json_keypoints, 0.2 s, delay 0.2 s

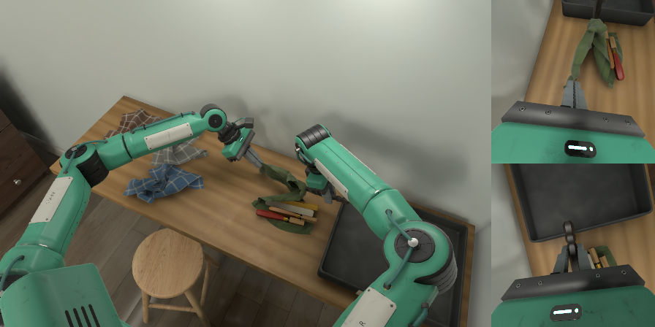R 688 -188 98, -2 -41 -91, -100 6 0, 18. L 720 54 75, 7 -69 -72, -100 -1 -9, 2. Base. Camera 133 -191 927, 53 26 -80, 44 -90 0
{"right": {"points": [691.3, -139.1, 207.5, 707.2, -189.0, 97.9, 669.4, -186.8, 97.9]}, "left": {"points": [711.5, 135.8, 162.3, 709.2, 53.4, 74.4, 731.2, 53.7, 76.3]}, "base": [0.0, 0.0, 0.000]}

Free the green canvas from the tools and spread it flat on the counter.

{"right": {"points": [692.6, -146.8, 206.5, 699.0, -198.9, 98.1, 678.9, -197.5, 98.1]}, "left": {"points": [714.2, 154.2, 162.3, 714.0, 73.3, 73.2, 734.0, 73.8, 74.9]}}
